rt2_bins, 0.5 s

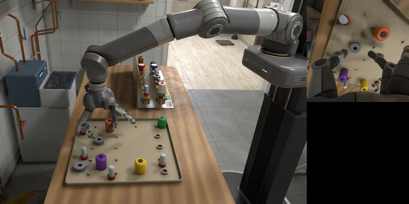R 792 32 64, -3 -1 -100, -96 -29 3, 60, tips 0 -43 175, 30 125 157, 0 41 178, -30 125 157. Base. Camera 891 944 677, -28 -84 -47, -96 28 6

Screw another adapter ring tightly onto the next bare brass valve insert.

0 131 131 119 128 128 128 154 128 128 128 128 128 128 128 128 128 128 128 128 128 128 128
